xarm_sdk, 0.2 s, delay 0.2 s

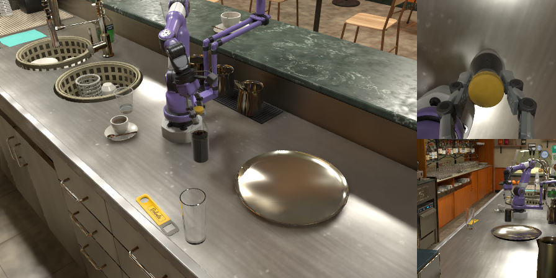R 169 -60 168, 28 11 -95, 36 -93 0, 40. Camera 998 -745 820, -62 54 -57, 67 74 -3
arm.set_servo_cartesian([168.8, -59.9, 168.5, -179.8, -17.5, 20.8])
arm.set_gripper_position(414)

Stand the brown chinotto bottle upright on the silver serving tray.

arm.set_servo_cartesian([168.6, -60.1, 168.6, -179.8, -17.5, 20.8])
arm.set_gripper_position(203)
